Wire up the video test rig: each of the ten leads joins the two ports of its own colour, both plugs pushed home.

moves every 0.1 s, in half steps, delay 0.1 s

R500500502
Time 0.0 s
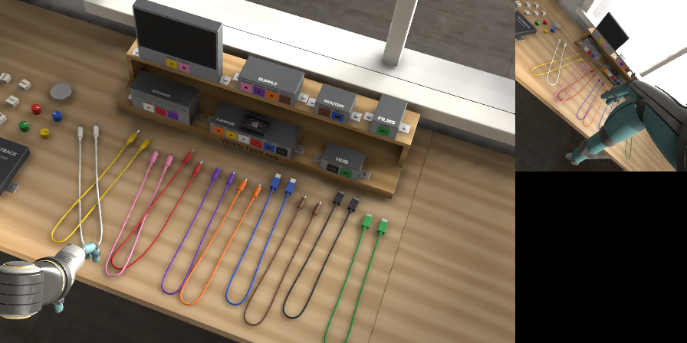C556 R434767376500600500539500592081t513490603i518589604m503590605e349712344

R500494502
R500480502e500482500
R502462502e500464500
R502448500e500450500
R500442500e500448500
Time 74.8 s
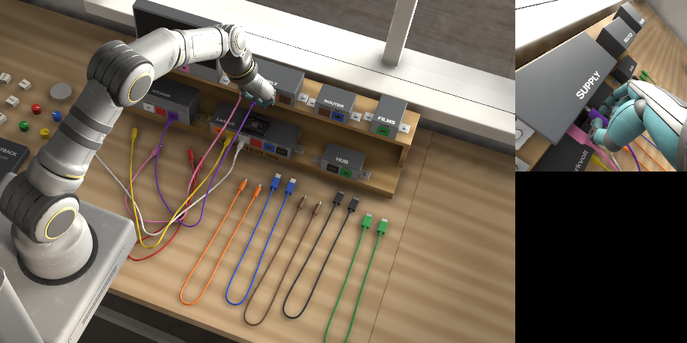C556 R509810506481596520590526464001t514529591i516546593m506537553e450723448

R503498510
R503500506
hold
R502500504
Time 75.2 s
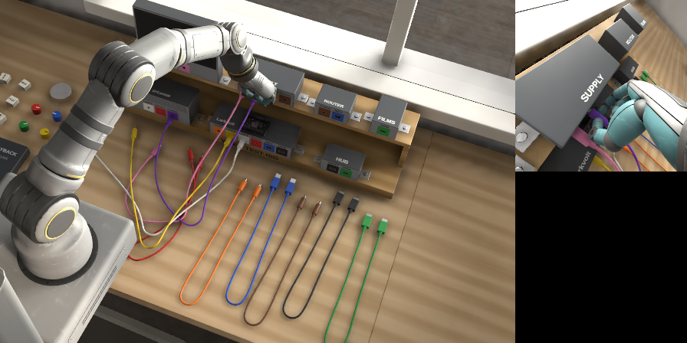C556 R509810508481596520590526464001t514529590i516546593m506537553e451724449

hold
hold
R499498508
R496498517t505524483i506477480
R494498523t505525482i506476479
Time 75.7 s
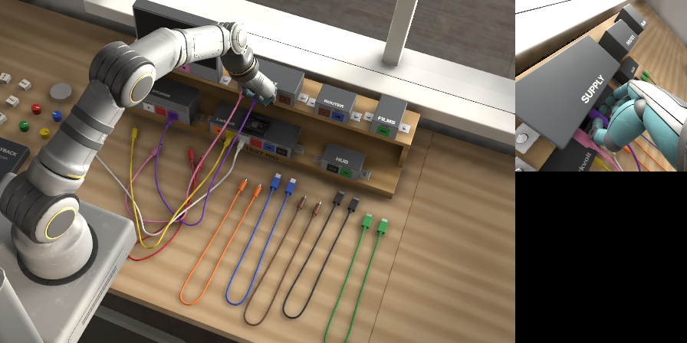C556 R509810508481596520590526464000t514529590i516546593m506537553e451724449

R495498527i506476478
R497498530
R495498533
hold
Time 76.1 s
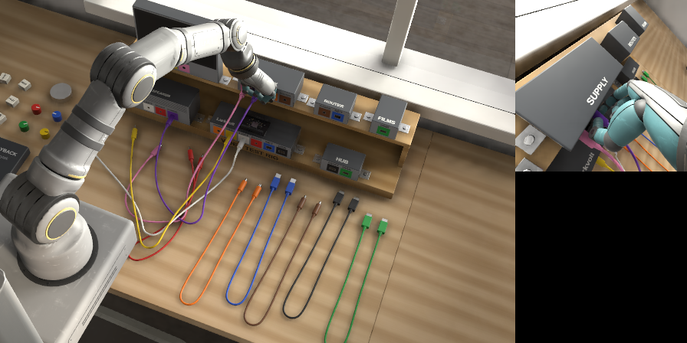C556 R509810510481596520589526463000t514530590i515547593m506537553e451726451

R493498529
hold
R492498525
hold
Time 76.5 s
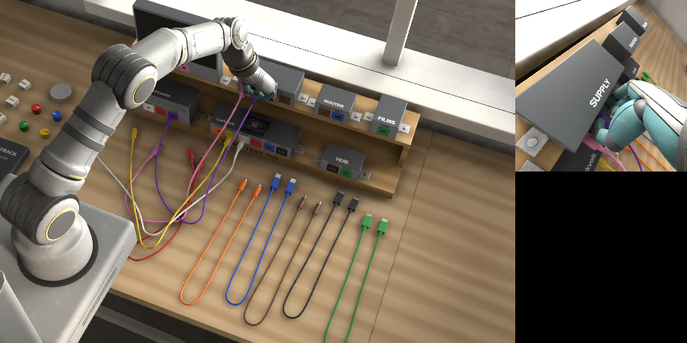C556 R510810510481596520589526462000t511531590i515548593m506537553e451727451

Rt508526479i507473474
R494498517502498500500t509527477i508471472
R495498511t509527476i508471471
R498498504500500500500
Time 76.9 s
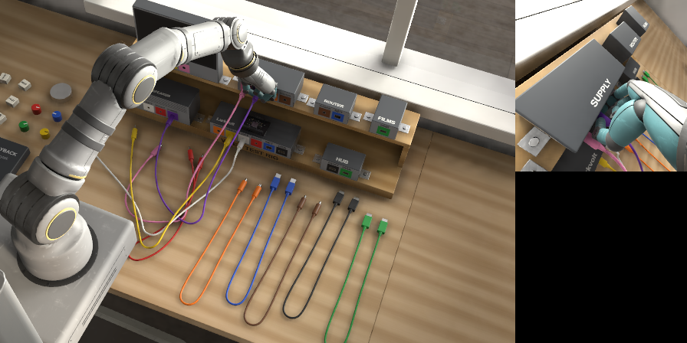C556 R509810511481596521589526462000t511532590i515549593m506537553e451727451

R502500500498500500500t507522483i506475480
R502500500t502508495i502489495
Rt499500500i500500501
Rt499499500i499502500
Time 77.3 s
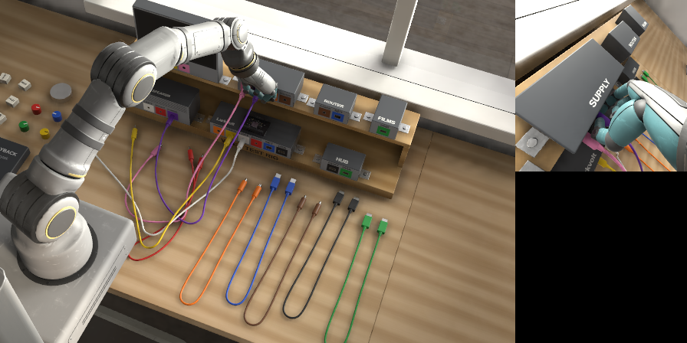C556 R510810510481596520589526462000t511531590i515549593m506537553e451726451

R498500502t500499500i500502500
Rt501498499i500502499
Rt501494499i499505499m500500501
Rt502491500i499508498m500499505
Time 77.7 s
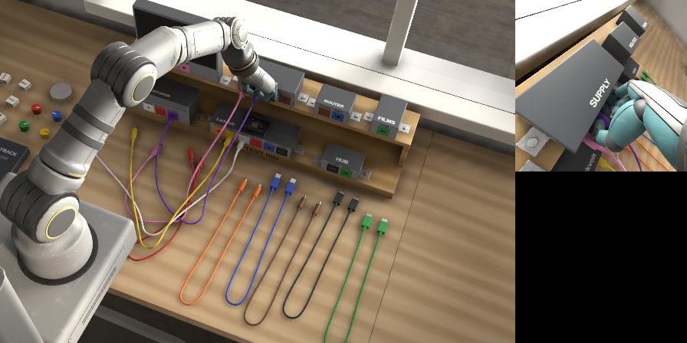C556 R509810511481596520589526462004t511528590i515553593m506537553e451726451

Rt502494501i499505499m500498506
Rt503497500i500502499m500499506
R500498498t502500500i500499500m499500505
R497488488
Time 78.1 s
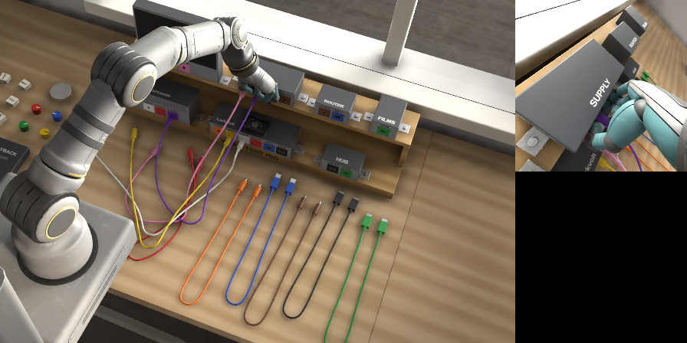C556 R509810510481596520589526462012t514522590i514557592m506536560e451726451

R492476479
R486464463
R483458451
R480458442
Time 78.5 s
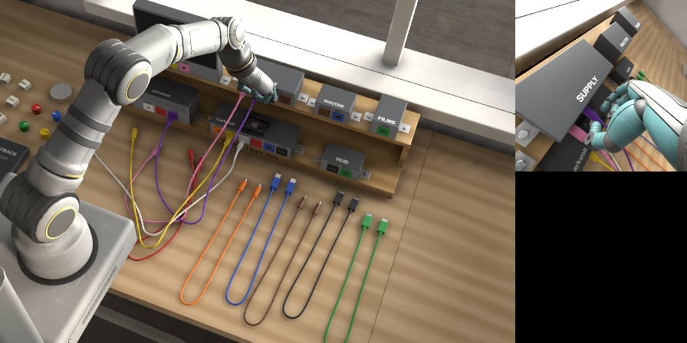C556 R508806506481596520589525462011t514522590i514557592m505536562e449722448

R478462440m500500501
R479470450
R484476461
R492486477
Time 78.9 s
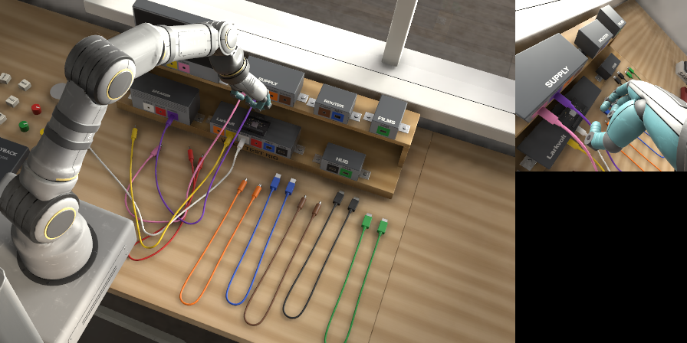C556 R504799496481596520589525462011t514523590i514557592m505536562e445712441

hold
hold
hold
R482496500498496496500
R462496498495494492500
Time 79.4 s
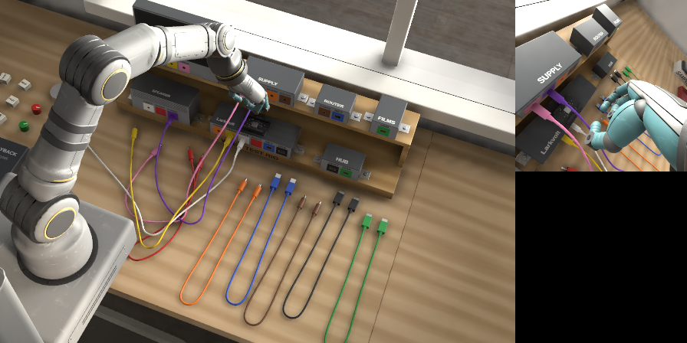C556 R503798494481596520589525462011t514523590i514557592m505536562e443710439

R433502493493488489500
R416516484491484487500
R415542472493480491500
R424568461498480496500
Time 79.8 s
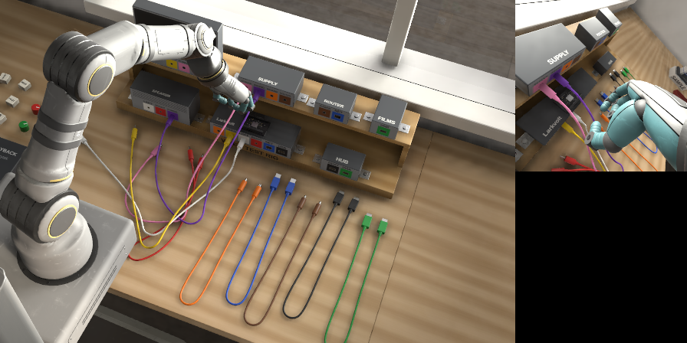C556 R493799493486598515593519467011t514523590i514557592m505536562e436706437

R443590453502482504500
R455600456503484506500e508510515
R470604463503488508500
R477600472503492506500
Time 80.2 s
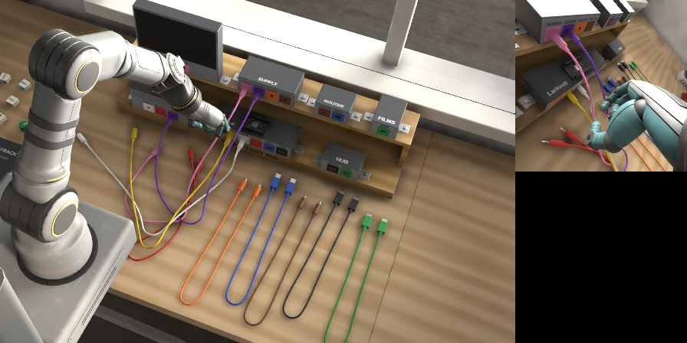C556 R482813485485598514596518478011t514523590i514557592m505536562e433705437

R486584483502494504500
R493562491
R500534496
hold
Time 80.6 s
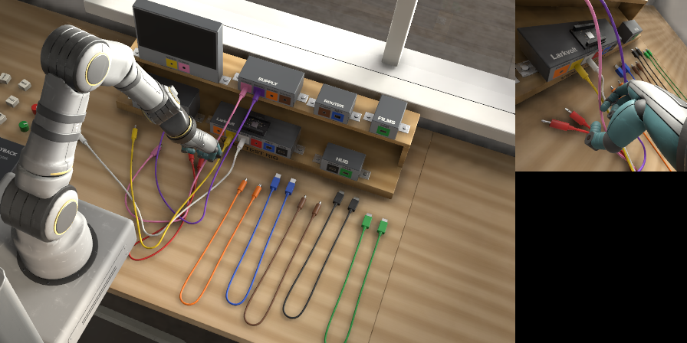C556 R478830481481597514596521483011t514523590i514557592m505536562e435712447

R502502500
hold
hold
R503510510500498500500
